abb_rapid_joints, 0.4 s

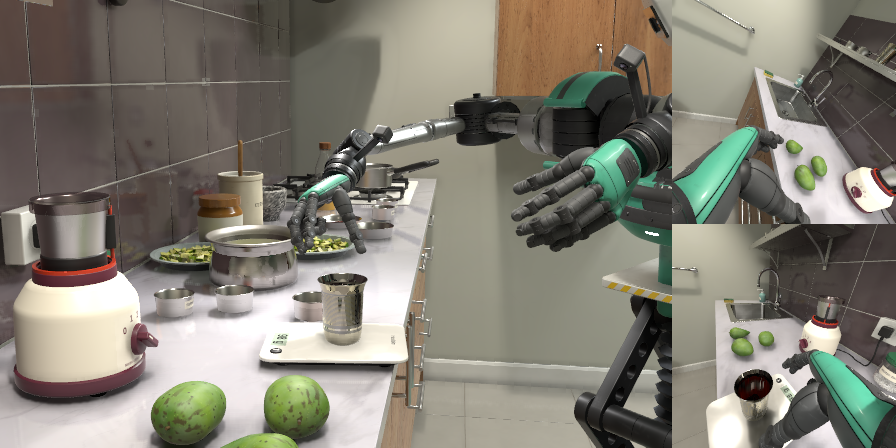R joints 90 106 -94 113 125 -35 -7, 432 -383 1056, 14 54 -83, 98 1 18, 96, tips 15 -8 124, 24 102 125, 6 103 125, -10 40 66, -21 39 60. L joints 52 30 -48 141 13 -100 134, 441 7 1176, 55 -71 -44, -74 -66 15, 96, tips 15 12 123, 21 -106 124, 4 -106 125, -13 -107 122, -28 -104 102. Torso joints 309. Camera 1128 585 1318, -58 -80 -19, -81 59 0
T_ROB_R: MoveAbsJ [90.1,106.0,-93.7,112.6,125.2,-35.5,-6.5], vmax, fine, tool0;
T_ROB_R: g_MoveTo 95.7;
T_ROB_R: Set_thumb [15.1,-8.4,124.1];
T_ROB_R: Set_index [24.2,102.2,125.3];
T_ROB_R: Set_middle [6.2,102.5,125.5];
T_ROB_R: Set_ring [-9.8,40.4,65.9];
T_ROB_R: Set_little [-21.1,38.8,59.9];
T_ROB_L: MoveAbsJ [51.8,29.5,-48.0,140.8,13.1,-100.0,133.8], vmax, fine, tool0;
T_ROB_L: g_MoveTo 96.0;
T_ROB_L: Set_thumb [15.0,12.0,123.1];
T_ROB_L: Set_index [21.1,-105.6,124.2];
T_ROB_L: Set_middle [4.0,-106.2,125.3];
T_ROB_L: Set_ring [-12.6,-106.9,121.5];
T_ROB_L: Set_little [-28.1,-104.4,102.2];
Set_torso [309.0];

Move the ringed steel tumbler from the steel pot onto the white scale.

T_ROB_R: MoveAbsJ [87.7,102.3,-97.4,110.7,130.5,-29.4,0.2], vmax, fine, tool0;
T_ROB_R: g_MoveTo 95.8;
T_ROB_R: Set_thumb [15.1,-8.5,124.6];
T_ROB_R: Set_index [24.1,102.2,125.3];
T_ROB_R: Set_middle [6.2,102.9,125.4];
T_ROB_R: Set_ring [-9.8,40.5,65.9];
T_ROB_R: Set_little [-20.8,38.7,59.9];
